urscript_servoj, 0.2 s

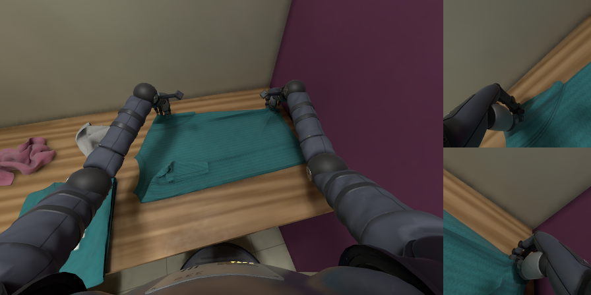R joints 46 13 -10 53 18 -55 -3, 748 -288 38, 10 0 -100, 99 3 10, 0, tips 14 51 120, 25 53 125, 3 56 126, -13 48 122, -28 51 109. L joints 48 16 -33 65 18 -65 25, 722 191 60, 5 0 -100, -100 -3 -5, 0, tips 15 -41 125, 21 -53 126, 7 -51 126, -13 -47 122, -28 -48 109. Torso joints 707. Base. Head -5 54. Camera 123 -6 609, 58 -5 -81, -8 -100 0
servoj([0.8078, 0.2346, -0.1761, 0.9175, 0.3168, -0.9633, -0.0463]) # right
rq_move(255) # right
set_thumb([0.014, 0.051, 0.120]) # right
set_index([0.025, 0.053, 0.125]) # right
set_middle([0.003, 0.056, 0.126]) # right
set_ring([-0.013, 0.048, 0.122]) # right
set_little([-0.028, 0.051, 0.109]) # right
servoj([0.8312, 0.2765, -0.5766, 1.1378, 0.3208, -1.1355, 0.4394]) # left
rq_move(255) # left
set_thumb([0.015, -0.041, 0.125]) # left
set_index([0.021, -0.053, 0.126]) # left
set_middle([0.007, -0.051, 0.126]) # left
set_ring([-0.013, -0.047, 0.122]) # left
set_little([-0.028, -0.048, 0.109]) # left
set_torso([0.707])
set_base([0.000, 0.000, 0.0000])
set_head([-0.0794, 0.9507])

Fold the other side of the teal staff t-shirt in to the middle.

servoj([0.7425, 0.2605, -0.1602, 1.0521, 0.3329, -0.9951, -0.0398]) # right
set_thumb([0.021, 0.075, 0.104]) # right
set_index([0.020, 0.034, 0.116]) # right
set_middle([0.005, 0.042, 0.119]) # right
set_little([-0.028, 0.050, 0.109]) # right
servoj([0.7739, 0.3191, -0.5663, 1.3226, 0.3073, -1.2374, 0.4884]) # left
set_thumb([0.020, -0.081, 0.101]) # left
set_index([0.019, -0.028, 0.114]) # left
set_middle([0.005, -0.039, 0.120]) # left
set_little([-0.028, -0.049, 0.109]) # left
